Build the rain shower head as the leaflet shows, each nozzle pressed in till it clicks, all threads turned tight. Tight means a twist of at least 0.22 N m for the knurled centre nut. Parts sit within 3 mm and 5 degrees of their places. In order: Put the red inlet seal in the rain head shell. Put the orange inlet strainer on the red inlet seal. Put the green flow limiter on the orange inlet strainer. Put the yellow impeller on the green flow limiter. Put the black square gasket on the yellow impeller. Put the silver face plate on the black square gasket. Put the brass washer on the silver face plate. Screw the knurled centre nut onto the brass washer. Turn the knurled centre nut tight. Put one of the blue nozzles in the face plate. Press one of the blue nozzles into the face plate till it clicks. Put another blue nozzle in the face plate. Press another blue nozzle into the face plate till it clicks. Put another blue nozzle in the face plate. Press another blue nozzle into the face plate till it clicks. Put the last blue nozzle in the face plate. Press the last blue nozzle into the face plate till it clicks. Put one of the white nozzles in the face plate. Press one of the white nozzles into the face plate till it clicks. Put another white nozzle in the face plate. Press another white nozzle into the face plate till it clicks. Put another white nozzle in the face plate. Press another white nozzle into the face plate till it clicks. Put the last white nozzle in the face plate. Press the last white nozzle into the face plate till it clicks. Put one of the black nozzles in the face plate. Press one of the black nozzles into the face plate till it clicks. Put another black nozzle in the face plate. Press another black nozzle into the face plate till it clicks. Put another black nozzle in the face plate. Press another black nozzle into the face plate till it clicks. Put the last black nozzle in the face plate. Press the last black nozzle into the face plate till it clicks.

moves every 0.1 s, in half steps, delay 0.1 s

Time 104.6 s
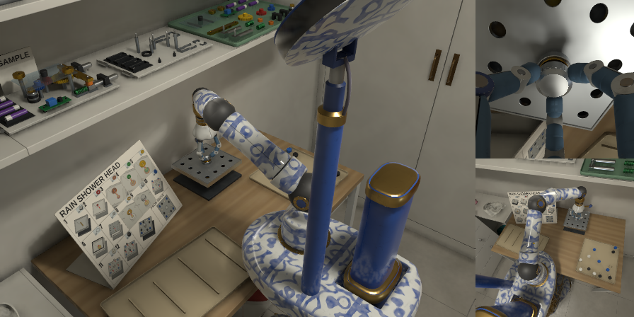C536 R464748602500600500560500420030t500476646i519511646m480511646e482660527

R502500501500496500500i501500500m499500500
R502502501500480500500t500498500i501501500m499500500
R502502501500446500500i501501500m499501500
R502500501500414500500t500499500
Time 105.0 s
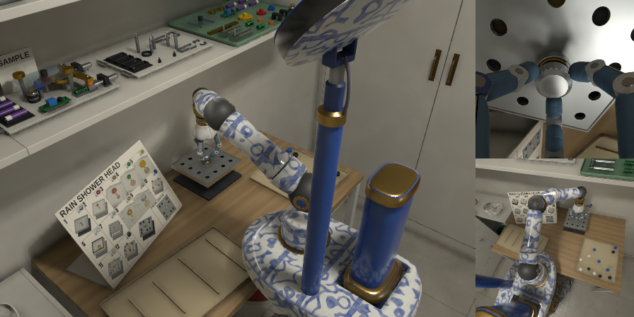C536 R464749602500600500568500427034t500474646i521512646m478512646e482660527

R502498501500398500500
R500498500502396501500
R500498500502394501500
R501500498500396500500e514490508
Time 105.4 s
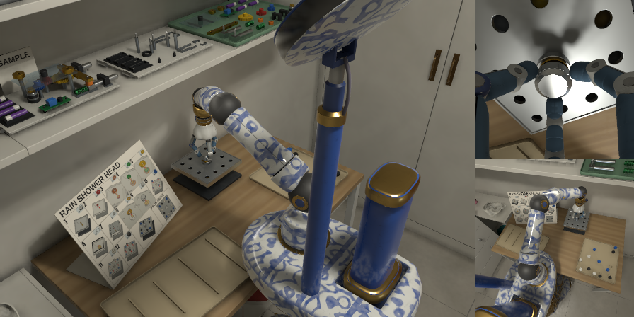C536 R464749602499600500600501494036t500473646i522512646m477513646e486657529

R500500500500396500500i501501500m499500500
R500500500500396500500
R500498500500396500500
R502498501500396500500
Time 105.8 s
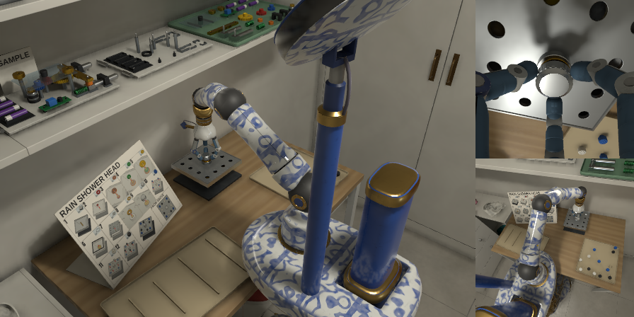C536 R464749602500600500574500567037t500473646i522513646m477513646e490655532

R500500500500396500500i501500500m500501500
R500500500500396500500
R500500500500396500500m499501500
R500498500500394500500t500499500
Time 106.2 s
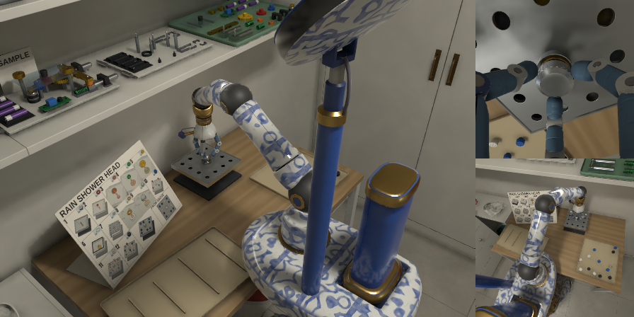C536 R464749602500600500505500600038t500473646i523513646m477513646e494653535

R501498498499396502500
R501500498499396502500i501501500
R500500500500396500500
R500500500500396500500
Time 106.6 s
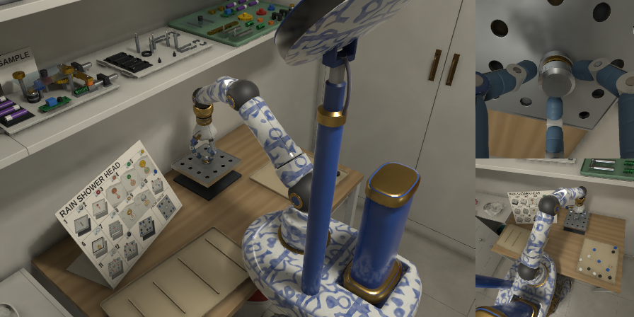C536 R464749602500600499432500573040t500472646i524514646m476514646e499651538

R500500500500396500500
R502498501500396500500
R500498500500394500500
R500500500500394500500
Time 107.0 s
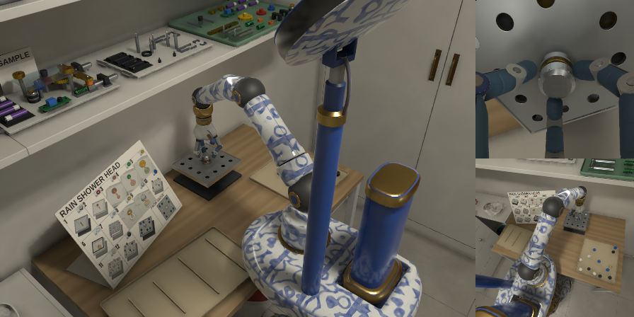C536 R464749602501600500400501503040t500472646i524514646m476514646e504651541

R501500498500396500500
R501500498502394501500
R500500500502396501500
R500500500500396500500e514504511
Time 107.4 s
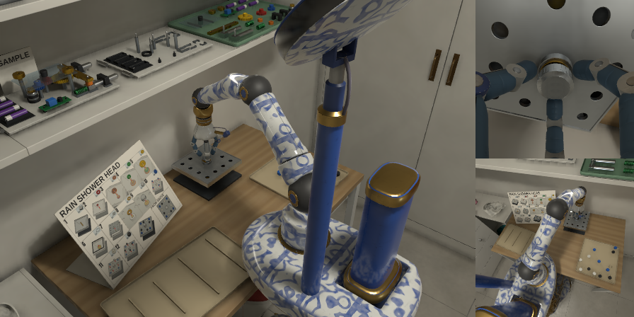C536 R464749602500600501428501430040t500472646i524514646m476514646e509651544

R500498500500398500500
R500498500500396500500
R501500498500396500500
R500500500500400500500
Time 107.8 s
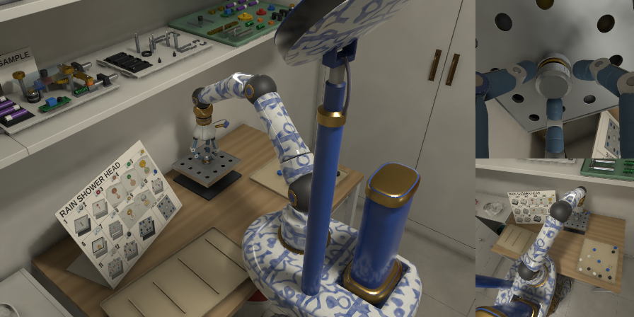C536 R464749602500600500499500400040t500472646i524514646m476514646e513651547

R500500500500416500500
R501500498500438500500t500502500i499499500m502499500
R501500498500468500500t500504500i497498500m504498500
R500500500500500500500m504498500
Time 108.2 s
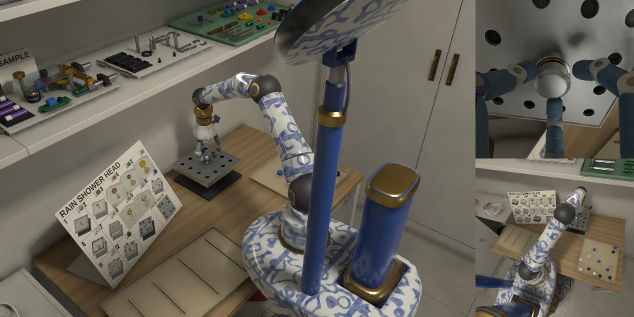C536 R464749602500600500552500415038t500473646i524514646m476513646e516653549

R500500500500530500500t500499500i497498500m504498500
R500500500500554500500i497498501m499500500
R500500500500578500500i497498501m499499500
R499500502500598500500t500501500i500501500m501498499
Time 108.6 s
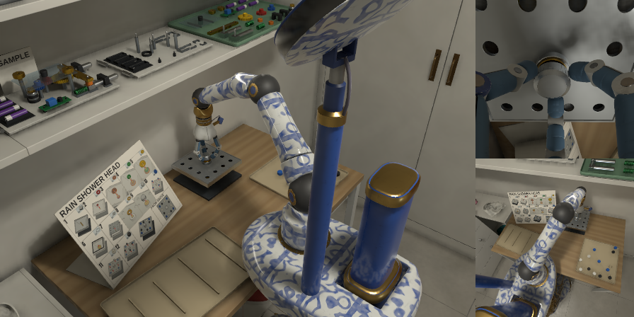C536 R464749602500600500527500404035t500472647i520512647m478513647e515652549

R500500500500606500500t500506498i494497497m508495497
R502498501500608500500t500511497i488494494m515491494
R502498501500608500500t500513495i485491492m518489491
R500498503500610500500t500511496
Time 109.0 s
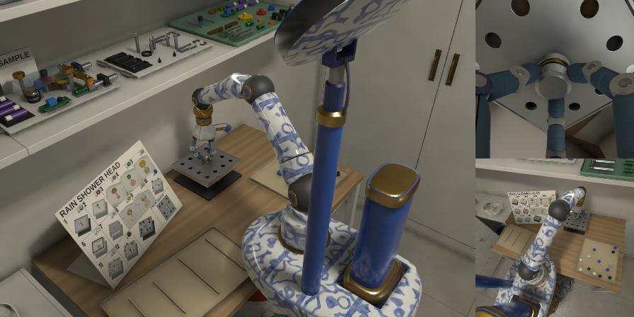C536 R464749602500600500450500414030t500476646i519510646m480514647e511651546

R502498501500608500500m516487492
R502498501500608500500i485493493m515486492
R503498502498608499500
R503498502498608499500
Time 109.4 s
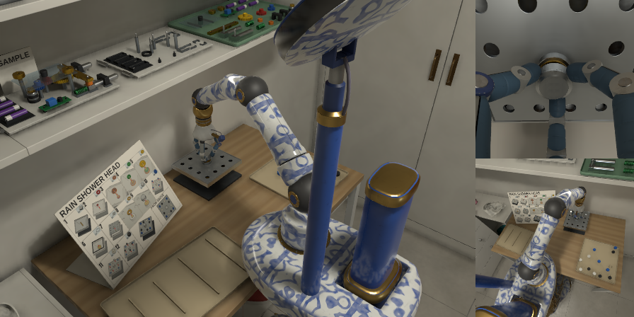C536 R463749602500600500402500478029t500477646i519510646m481514646e506651542

R503498502500608500500
R504498501500608500500
R504498501500608500500i484494492m514486492
R504498501498608499500
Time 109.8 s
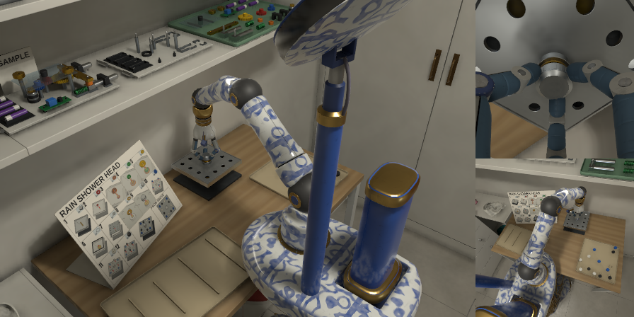C536 R463749602500600500417500556029t500477646i519510646m481514646e502651539

R506498502498610499500
R506498502500608500500
R506498499500608500500e473506482
R506498499498606499500
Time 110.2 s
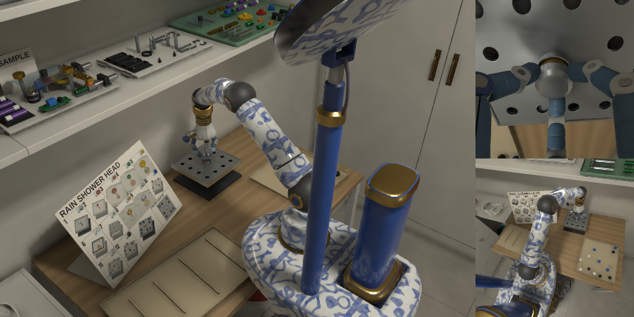C536 R463749602499600500484500599029t500476646i519510646m482514646e497652537

R506498499498608499500i483495492m513486492
R506498499501610498500
R504498498501608498500
R504498498498608499500
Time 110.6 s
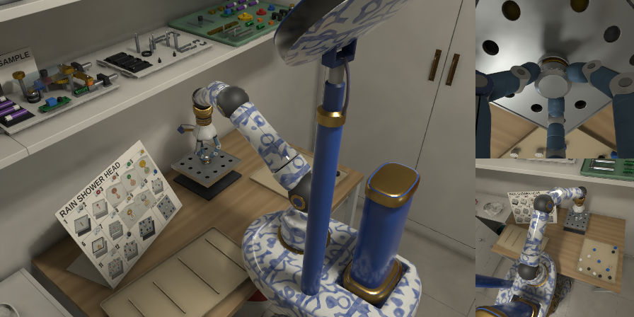C536 R463749603499600500561500579030t500476646i519510646m481513646e492654533

R504498498498610499500
R502498497500608500500
R502498497500608500500
R501498498500608500500
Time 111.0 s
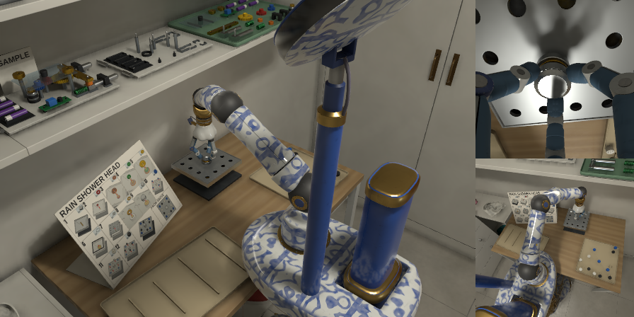C536 R464749603499600500600501509029t500475646i518510645m481512646e487656530

R501498498500606500500i485496493
R500498500500604500500
R500498500498588499500
R500498500498566499500
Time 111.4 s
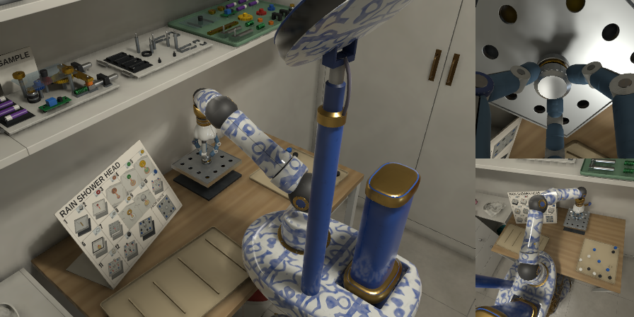C536 R464749602500600500577501436030t500476646i518511645m480512647e483659528

R500498500500536500500i487494494
hold
hold
R499498502500502500500t500508497i490495496m512490494
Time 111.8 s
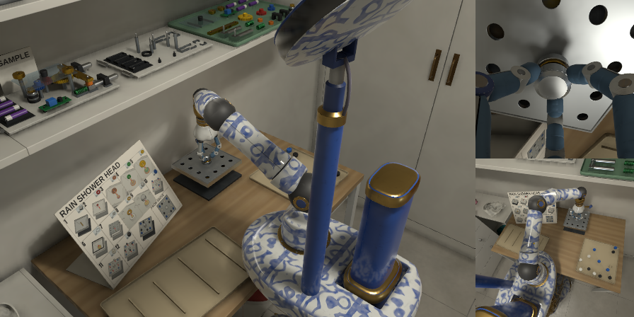C536 R464749602500600500560500420030t500476646i518511645m480512647e482660527

R499498502500504500500t500503499i496498499m504497498
R500498500501496498500t500499500i500501500m499500500
R500498500501480498500t500498500i501501500m499500500
R498500499500446500500t500498500m499500500e505496504
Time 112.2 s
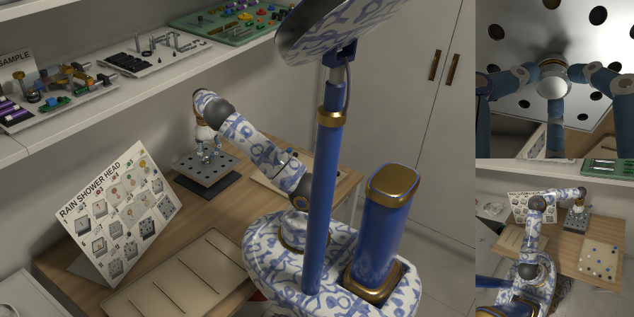C536 R464749602500600501562500421033t500475646i519512646m478514647e482660527

R500500500500412500500t500498500i501500500m499500500
R502500501500398500500i501500499
R500500500500396500500
R500498500500396500500t500501500i502501500m499501500
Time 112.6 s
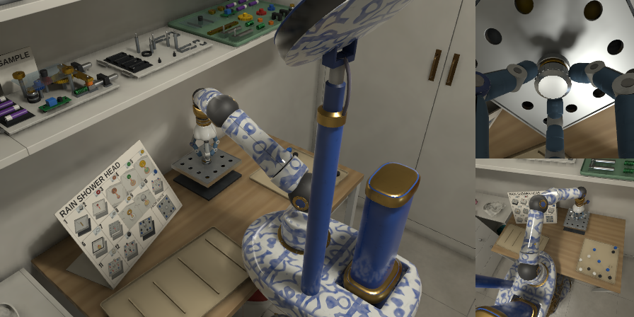C536 R464749602500600500597500474036t500473646i520513646m477514647e484658528

R501498498500396500500t500501500i503501500
R501500498500394500500t500500501
R500500500500396500500t500499500i502500500
R500498500500396500500
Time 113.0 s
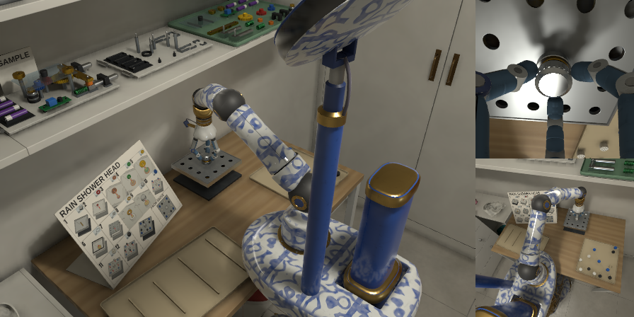C536 R464749602500600500586500551038t500473647i523514646m476514647e489655531

R500498500500396500500i501500501
R503500500500396500500e516494512
R500500500500394500500
R500500500500394500500
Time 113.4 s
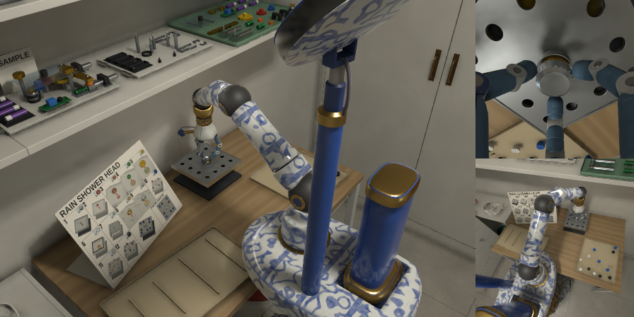C536 R464749602500600500525500597039t500472646i524514647m476514647e493653534

R500498500500394500500
R500498500500396500500
R500500500500396500500
R500500500500398500500
